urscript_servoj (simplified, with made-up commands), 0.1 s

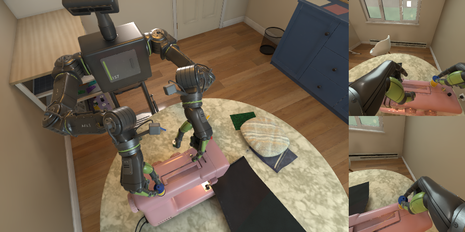R joints 93 12 -66 64 45 -86 90, 689 -55 351, 28 36 -89, 79 -61 1, 4, tips 15 33 125, 15 60 126, 7 44 65, -10 42 57, -22 42 52. L joints 79 18 -39 83 42 -89 76, 642 69 384, 23 -56 -79, -93 -38 0, 32, tips 15 -14 124, 15 -79 125, 6 -44 74, -10 -40 66, -21 -39 60. Torso joints 359. Base. Camera 833 -36 884, -53 21 -82, 42 90 -5
right: servoj([1.6279, 0.2112, -1.1436, 1.1118, 0.7817, -1.5006, 1.5765])
right: rq_move(245)
right: set_thumb([0.015, 0.033, 0.125])
right: set_index([0.015, 0.060, 0.126])
right: set_middle([0.007, 0.044, 0.065])
right: set_ring([-0.010, 0.042, 0.057])
right: set_little([-0.022, 0.042, 0.052])
left: servoj([1.3741, 0.3158, -0.6819, 1.4544, 0.7302, -1.5506, 1.3186])
left: rq_move(169)
left: set_thumb([0.015, -0.014, 0.124])
left: set_index([0.015, -0.079, 0.125])
left: set_middle([0.006, -0.044, 0.074])
left: set_ring([-0.010, -0.040, 0.066])
left: set_little([-0.021, -0.039, 0.060])
set_torso([0.359])
set_base([0.000, 0.000, 0.0000])

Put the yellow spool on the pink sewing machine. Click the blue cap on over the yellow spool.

right: servoj([1.6283, 0.2096, -1.1429, 1.1059, 0.7834, -1.4989, 1.5735])
right: rq_move(255)
right: set_thumb([0.015, 0.042, 0.122])
right: set_index([0.017, 0.052, 0.124])
right: set_middle([0.006, 0.044, 0.065])
right: set_ring([-0.011, 0.042, 0.057])
right: set_little([-0.021, 0.042, 0.052])
left: set_index([0.015, -0.080, 0.125])
set_base([0.000, 0.000, 0.0001])
